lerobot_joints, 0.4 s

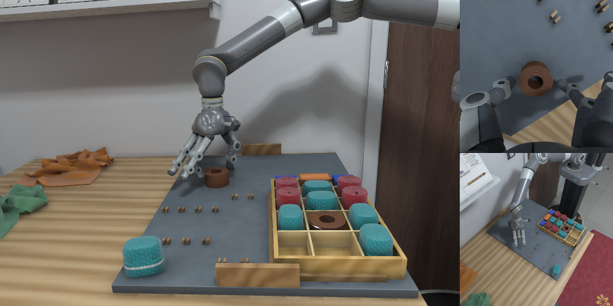R joints 18 72 41 60 -64 71 -50, 777 26 68, 2 3 -100, 61 79 4, 82, tips 0 -53 176, 30 124 157, 0 51 178, -30 125 157. Torso joints 810. Camera 504 932 423, 23 -92 -31, -97 -22 -6
{"j1.pos": 18.0, "j2.pos": 72.4, "j3.pos": 41.2, "j4.pos": 59.9, "j5.pos": -63.5, "j6.pos": 71.0, "j7.pos": -50.3, "grip.pos": 54, "thumb_x.pos": 0.0, "thumb_y.pos": -53.5, "thumb_z.pos": 175.6, "index_x.pos": 30.3, "index_y.pos": 124.5, "index_z.pos": 157.0, "middle_x.pos": 0.0, "middle_y.pos": 51.4, "middle_z.pos": 178.2, "ring_x.pos": -30.3, "ring_y.pos": 124.8, "ring_z.pos": 156.9, "t1.pos": 810.2}

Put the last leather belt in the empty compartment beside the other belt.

{"j1.pos": 18.0, "j2.pos": 72.6, "j3.pos": 41.1, "j4.pos": 59.8, "j5.pos": -63.5, "j6.pos": 70.7, "j7.pos": -50.3, "grip.pos": 35, "thumb_x.pos": 0.0, "thumb_y.pos": -42.7, "thumb_z.pos": 175.8, "index_x.pos": 30.3, "index_y.pos": 120.5, "index_z.pos": 160.0, "middle_x.pos": 0.0, "middle_y.pos": 36.9, "middle_z.pos": 177.3, "ring_x.pos": -30.3, "ring_y.pos": 121.7, "ring_z.pos": 158.9, "t1.pos": 810.2}
